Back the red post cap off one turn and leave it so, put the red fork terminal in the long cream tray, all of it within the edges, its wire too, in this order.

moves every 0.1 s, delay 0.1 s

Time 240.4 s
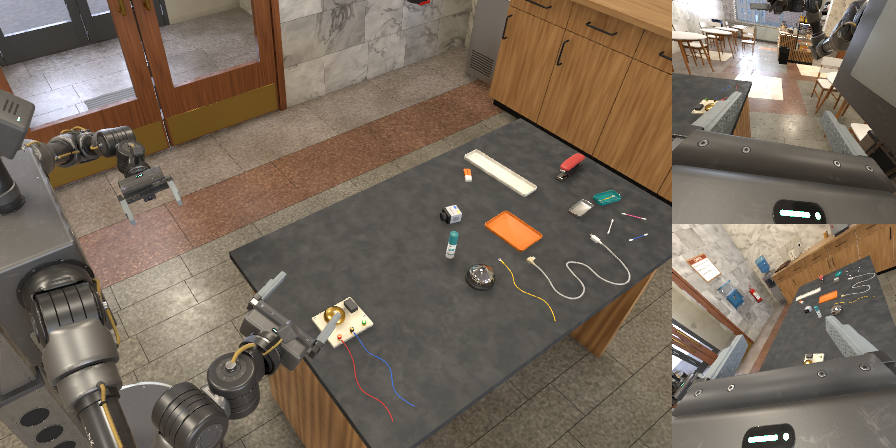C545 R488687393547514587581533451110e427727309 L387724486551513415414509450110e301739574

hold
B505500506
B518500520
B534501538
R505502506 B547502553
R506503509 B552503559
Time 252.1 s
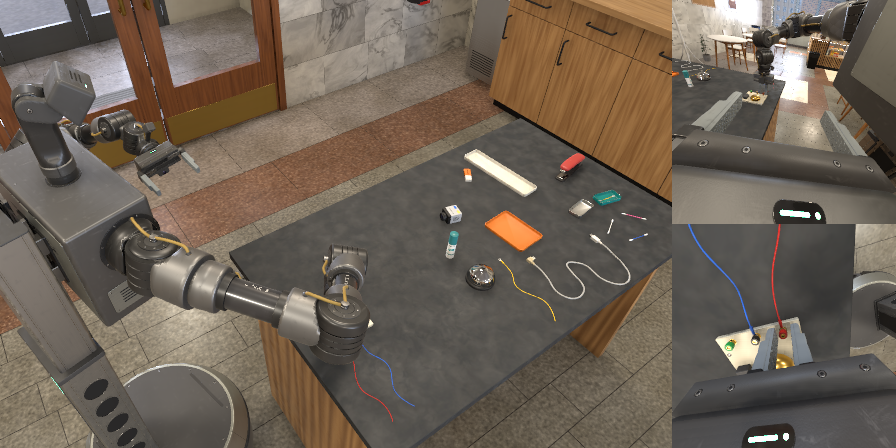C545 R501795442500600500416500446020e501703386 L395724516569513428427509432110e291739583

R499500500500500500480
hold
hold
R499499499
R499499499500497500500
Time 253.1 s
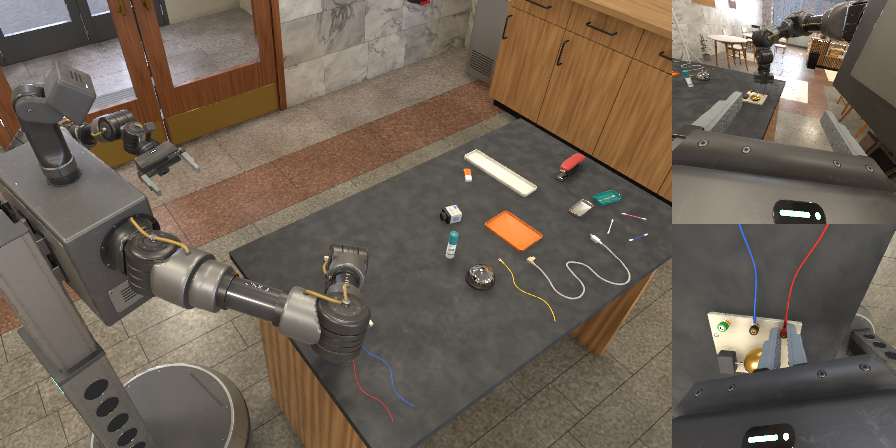C545 R501795442500600500450500413011e501702387 L395724516569513428427509432110e291739583

R499500499500436500500e501496502
R499500499500436500500
R499500498499436500500
R499500498499436500500
R499500498499437501500
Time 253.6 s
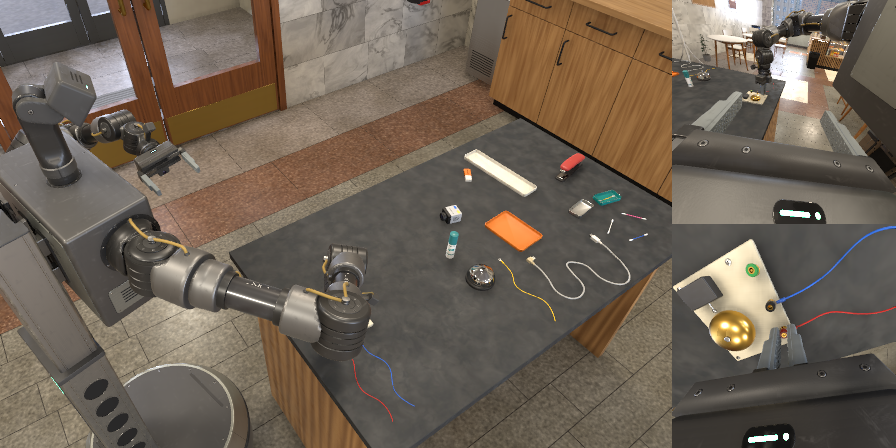C545 R501795442500600500550500413011e501701387 L395724516569513428427509432110e291739583

R499500498499437501500
R499500498499437500500
R499500498500437500500e500497500
R499500498500440500500
R500500498499446500500
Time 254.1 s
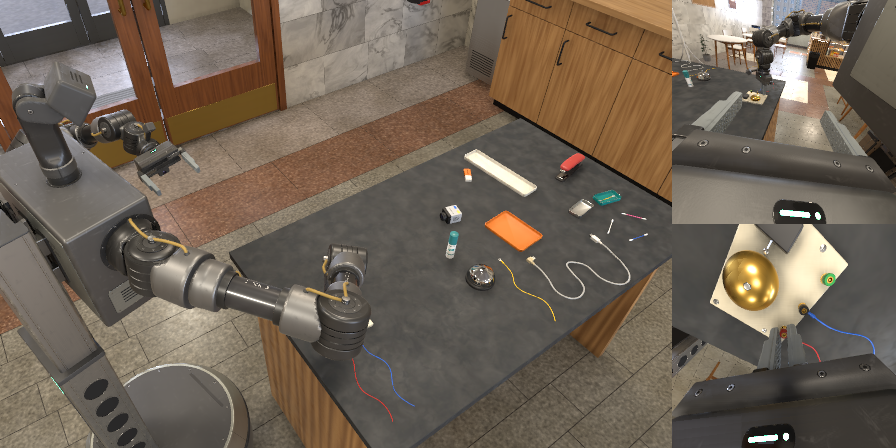C545 R501795442500600500600500499011e501701387 L395724516569513428427509432110e291739583

R500500498499455500500
R500500498499467500500
R500500498499478500510
R500500498499488500500
hold
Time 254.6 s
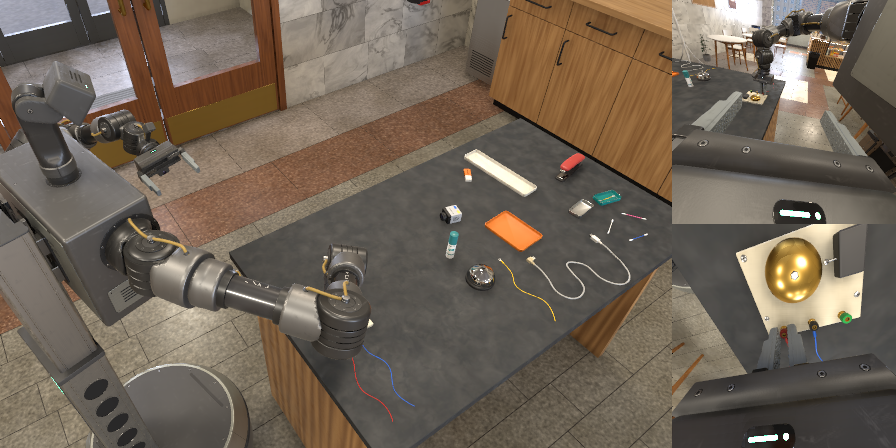C545 R501795442500600500584500555019e501701387 L395724516569513428427509432110e291739583

hold
hold
hold
R500500499503500502500
R501500498506500504500
R502501496510501507500
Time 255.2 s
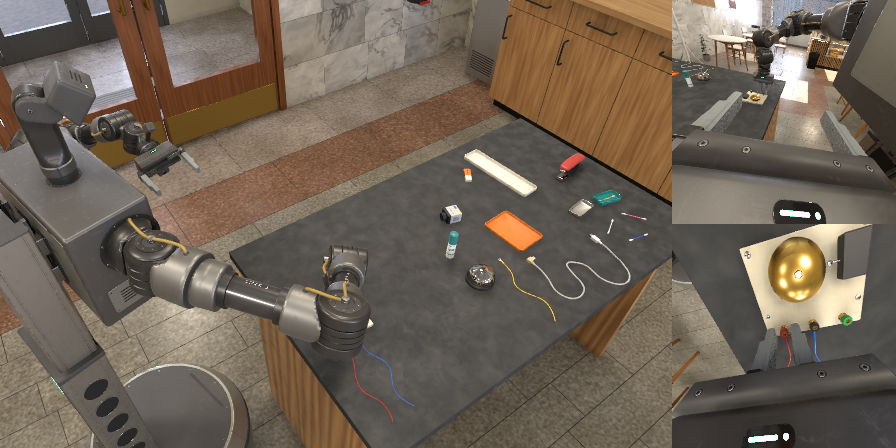C545 R501795442499600501582500557021e501701387 L395724516569513428427509432110e291739583

R503501495514501509500
R503500495516501511500
R503499495517501512500
R504499495518501512500
R503500495518501511500
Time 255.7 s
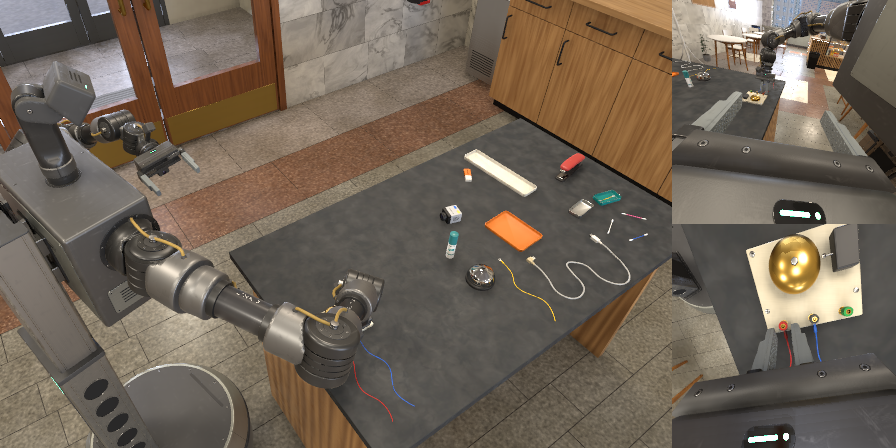C545 R502795439483595524583501556021e496700373 L395724516569513428427509432110e291739583

R502501496518500511500
R501502498518500512500
R501504500517500512500
R500504501516501511500
R499503501513500508500
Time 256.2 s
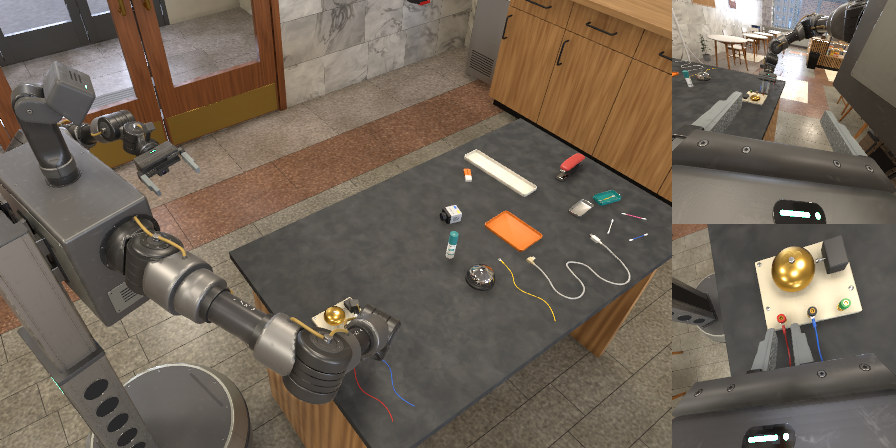C545 R503796438466579550583501556021e492701366 L395724516569513428427509432110e291739583

R499502500509500505500
R500501500505500503500
hold
hold
hold
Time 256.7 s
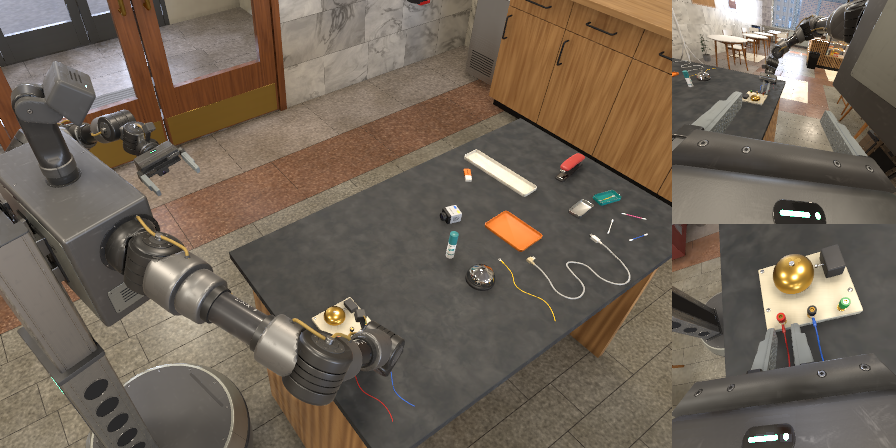C545 R503797439460571559583500556021e492703367 L395724516569513428427509432110e291739583

R499500500500500500479
hold
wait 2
R500500499
R501500497
R503500494
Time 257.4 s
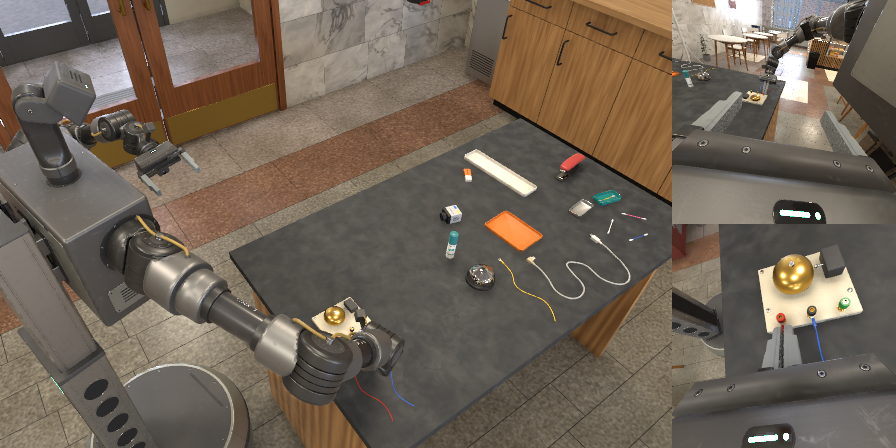C545 R503797439461571559583500555003e492703367 L395724516569513428427509432110e291739583

R505500491
R506500490
R505500492
R504499495
R502497497
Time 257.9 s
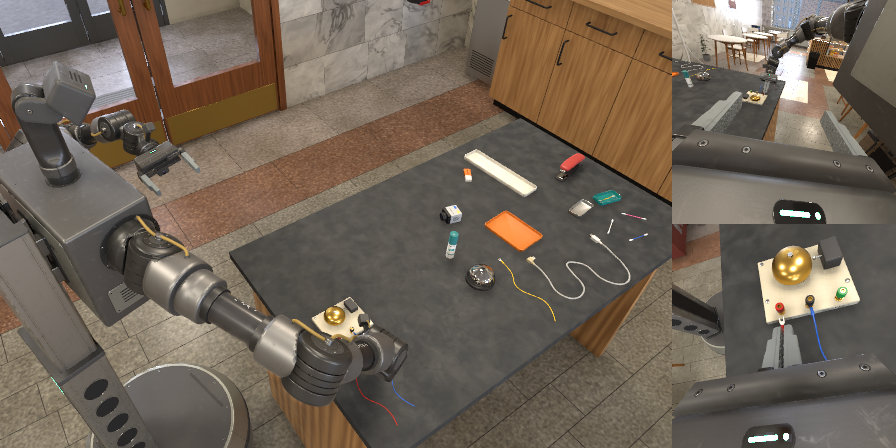C545 R505797435460571559583501556003e491703366 L395724516569513428427509432110e291739583

R501491499
R501485500500501500500
R501475501501502500500
R501465502501502500500
R500455504502503501500
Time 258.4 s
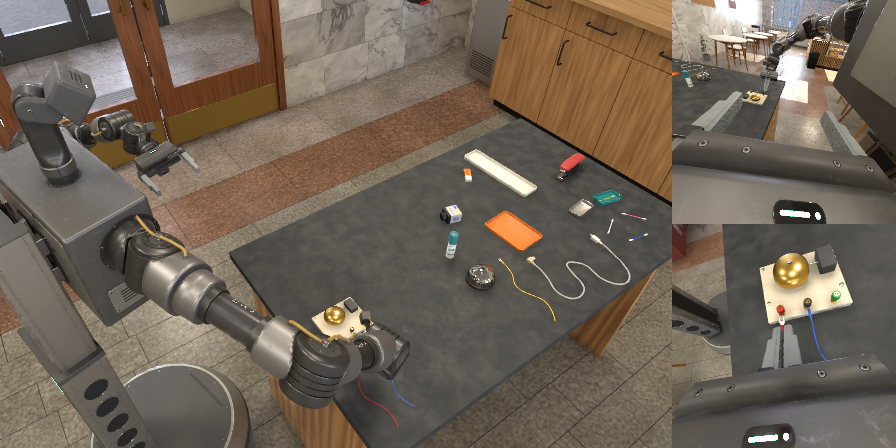C545 R506791435461571559584500554003e490700363 L395724516569513428427509432110e291739583

R500447507503504502500
R499441509503505502500
R499437510504506502500
R499437511504507502500
R499440513503508502500e487496486
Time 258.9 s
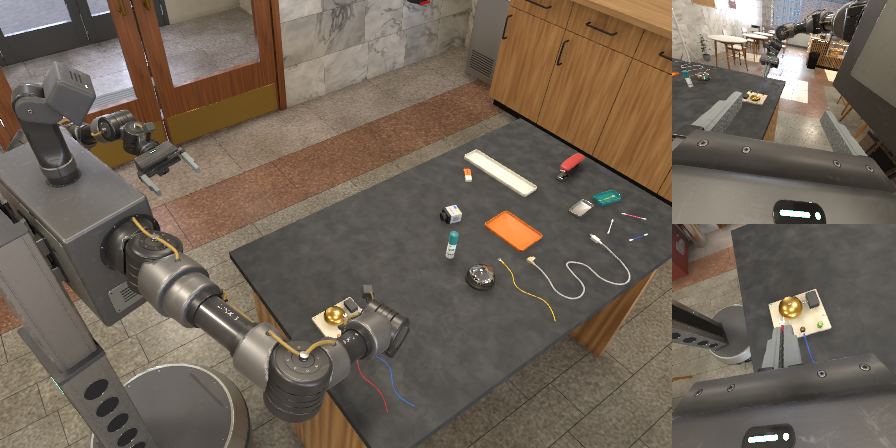C545 R506766438465568565588499548003e483694354 L395724516568513428427509432110e291739583

R499444516502509501500e490499488
R499449520501511501500e493500492
R500455523500514501500e495499496
R499459527499517500500
R499464529499519500500
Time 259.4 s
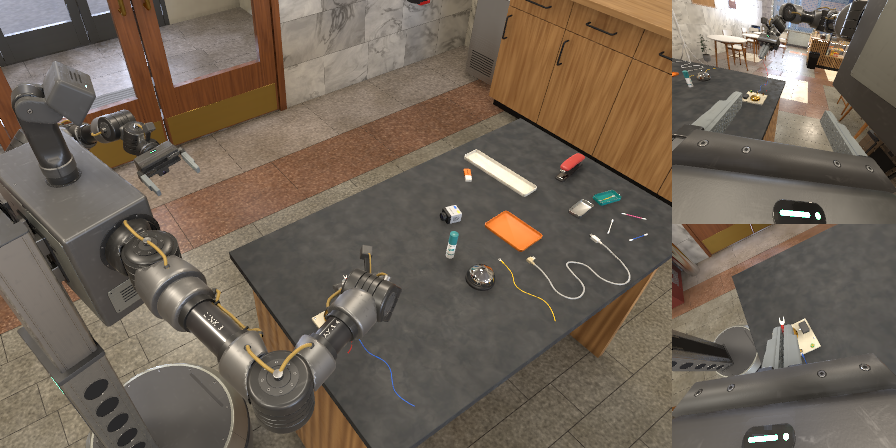C545 R506740446476565572595500532003e478692349 L395724516568513428427509432110e291739583

R499466531500520499500
R500467532501520500500
R500467532501521500500
R500469532501521500500
R499474531500520500500
